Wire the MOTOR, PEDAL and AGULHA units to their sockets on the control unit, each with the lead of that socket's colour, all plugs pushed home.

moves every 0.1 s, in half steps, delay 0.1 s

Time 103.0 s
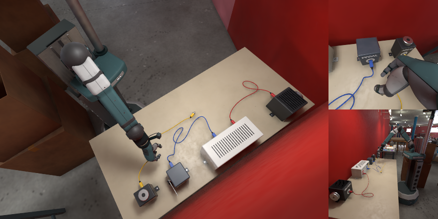C564 R475729305538587533494538408016t515525624i515569626m506543574e415609361

R598516618473436495500
R598520618473436493500
R598526620473438493500
R596532621473440491500
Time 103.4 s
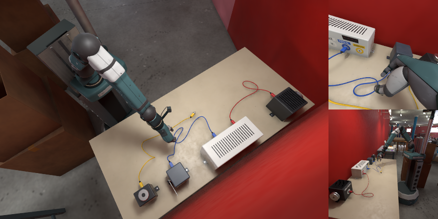C564 R493733329526592529538518409016t515525624i515569626m506543574e424610369

R591540615475446491500
R584548606481454492500
R567550582487468496500
R545546555496482497500
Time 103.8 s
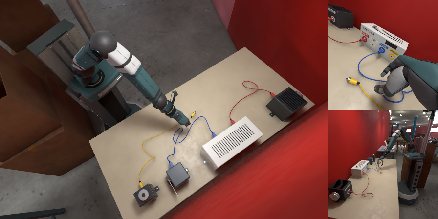C564 R509740348521595523567503426017t515525624i515569626m506543574e433616375

R522530529500492498500
R508512513500498498500
hold
hold
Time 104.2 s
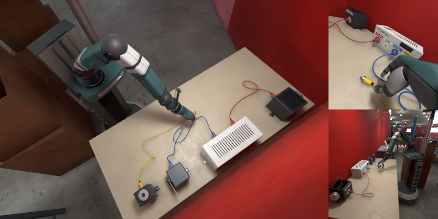C564 R514747355520595522573500432016t515525624i515569626m506543574e439621377

hold
hold
hold
hold
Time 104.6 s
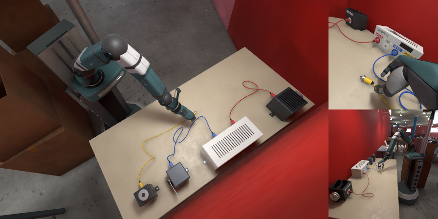C564 R514747356521595522573500432016t515525624i515569626m506543574e439621377

hold
hold
hold
hold
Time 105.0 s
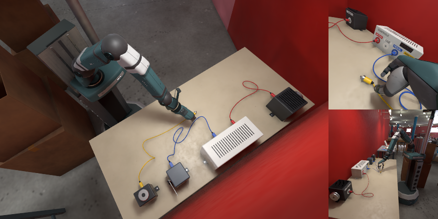C564 R514747356521595522573500432016t515525624i515569626m506543574e439621377

hold
hold
hold
hold
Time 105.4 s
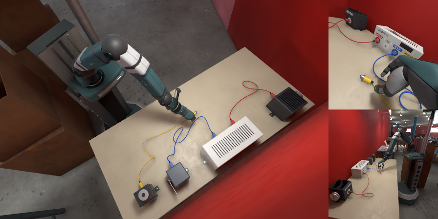C564 R515747356521595522573500432016t515525624i515569626m506543574e439621377

hold
hold
hold
hold
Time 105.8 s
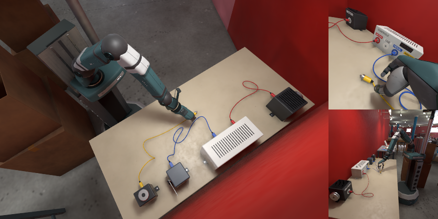C564 R514747356521595522573500432016t515525624i515569626m506543574e439621377

hold
hold
hold
hold
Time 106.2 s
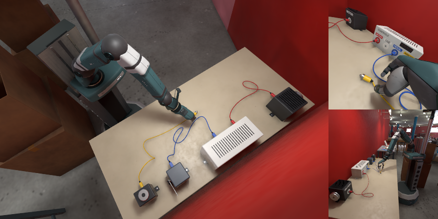C564 R514747356521595522573500432016t515525624i515569626m506543574e439621377

hold
hold
hold
hold
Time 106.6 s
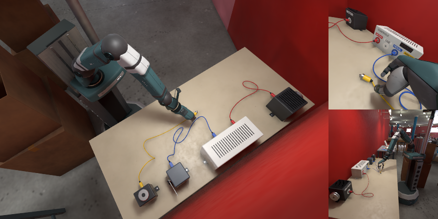C564 R515747356521595522573500432016t515525624i515569626m506543574e439621377

hold
hold
hold
hold
